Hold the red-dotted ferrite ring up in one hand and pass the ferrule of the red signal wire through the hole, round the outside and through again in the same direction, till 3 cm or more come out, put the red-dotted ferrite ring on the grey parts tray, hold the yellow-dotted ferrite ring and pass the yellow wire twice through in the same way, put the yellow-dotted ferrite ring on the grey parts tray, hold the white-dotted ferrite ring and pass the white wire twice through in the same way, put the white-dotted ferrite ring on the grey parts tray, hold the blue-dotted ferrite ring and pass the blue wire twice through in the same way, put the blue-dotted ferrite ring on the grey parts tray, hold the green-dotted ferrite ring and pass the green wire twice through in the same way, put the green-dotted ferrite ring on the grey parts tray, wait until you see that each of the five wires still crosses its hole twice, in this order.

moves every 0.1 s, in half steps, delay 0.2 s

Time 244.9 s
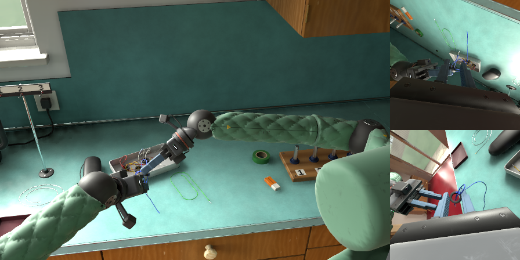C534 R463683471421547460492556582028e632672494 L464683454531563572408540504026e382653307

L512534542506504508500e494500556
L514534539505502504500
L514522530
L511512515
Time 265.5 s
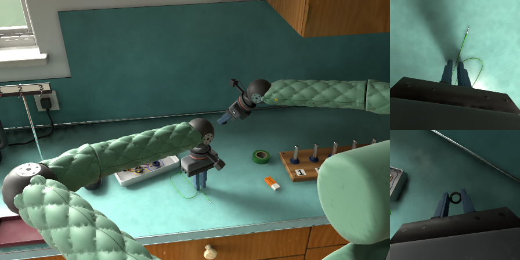C534 R525704571443575534551501586028e667642490 L504721496500600500415500447013e412645411

R501510416468484494500 L500502500501500498487
R500508413466482494500
R502512409464482493500
R503506413466482494500 L501500498
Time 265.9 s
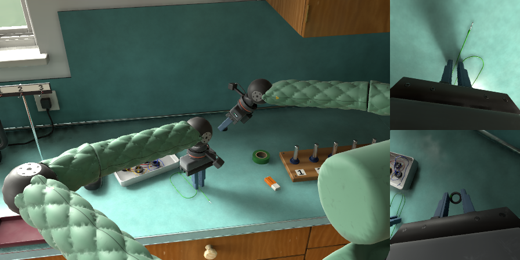C534 R525705559443580517545513588028e668642490 L503721497500600500417500444005e412646412

R503506413466484494500 L501492498503498500500
R502506409464482493500 L503478500507496495500
R502504409464482493500 L504464501512492489500
R502502409466482494500 L506454502519488484500
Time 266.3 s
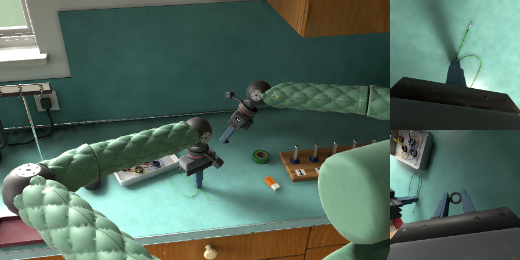C534 R526708541446584490535533588028e669647490 L503721497500600501417500444000e411646411

R503502410466484494500 L509456502523488480500
R505502412466482494500 L510462506524486478500
R503502413466482494500e471532507 L512472508525484477500e479518469
R503504413464482493500 L512474510528484477500
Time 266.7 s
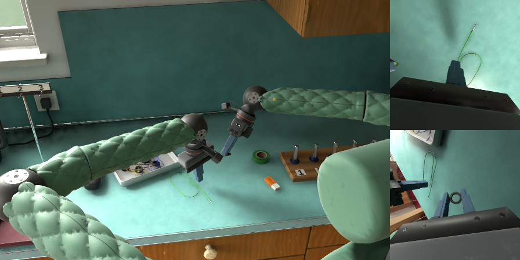C534 R526709523452580464527552581028e668652490 L504713498510599513422516439000e407646405

R503502413465484491500 L512474508528484477500
R505500412464482493500 L511472509528484477500
R505500415466482494500 L512474508524486478500
R506502416466484494500e473538503 L510476506523486480500
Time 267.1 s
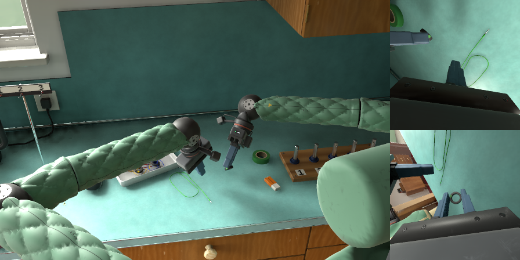C534 R526710505462570440521570569028e665657491 L507708500523592532434539436000e401649397

R506500426470486495500 L509480505520488483500
R505500441477488496500 L507484504515492486500
R503498463486492498500 L507490501509496492500
R503498484493496499500
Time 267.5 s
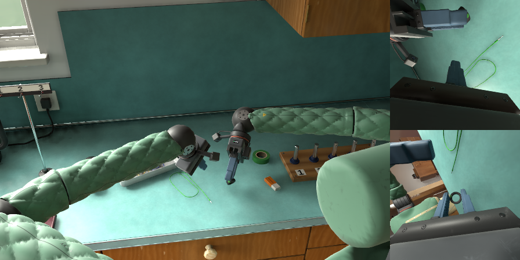C534 R527711489472556422517583553028e662663491 L508704502531582549447558438000e397653390

R504498495
hold
hold
hold
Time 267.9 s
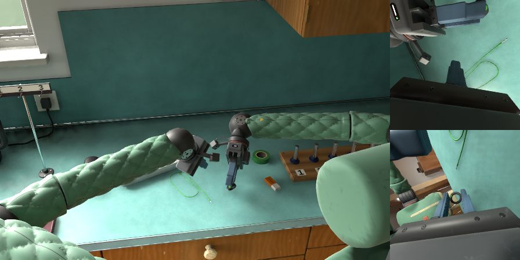C534 R527711484476550417516586548028e661666491 L509703502533578552450562439000e396655389

hold
R506498500 L504498501
hold
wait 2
R511496502 L502504489491506508510
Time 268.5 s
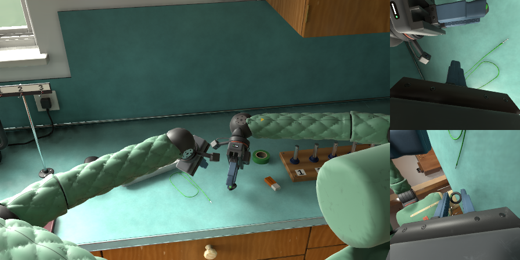C534 R528711484476550417516586548028e661666491 L509703502533578552450562439000e397655389

R523496507e497510500 L504512480483514517508e515480529
R531496510e510504498 L505518475479518521500e520476538
R529498509e499504502 L507522474478520523509e523480541
R519496506 L502522473475522523500
